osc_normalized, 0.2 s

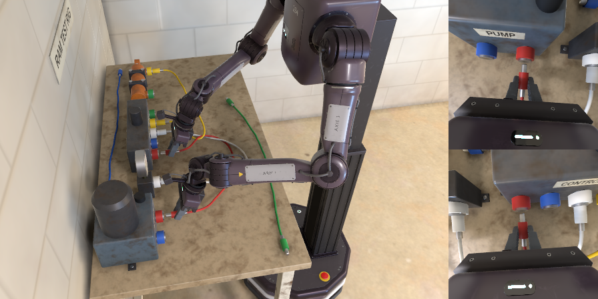R 525 -61 55, 41 0 -91, 1 -100 0, 18. L 526 230 55, 42 0 -91, -1 -100 0, 18. Base. Camera 512 1066 1088, -12 -72 -68, -99 17 -1

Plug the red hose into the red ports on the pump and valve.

[0.055, 0.000, -0.001, 0.000, 0.000, 0.000, 1.00, 0.052, -0.001, -0.001, 0.000, 0.000, 0.000, 1.00, 0.000, 0.000, 0.000]
